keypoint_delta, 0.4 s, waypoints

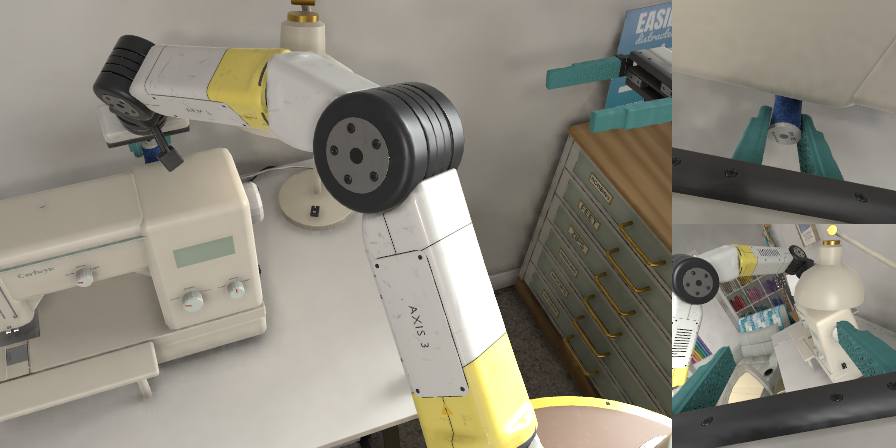R 307 535 677, -98 7 -20, -18 23 96, 110. L -270 712 777, -18 85 50, -94 0 -34, 29. Camera 1002, 1 75 66, 100 -2 0

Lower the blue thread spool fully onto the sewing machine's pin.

R500500500 L500511501527499509475499490
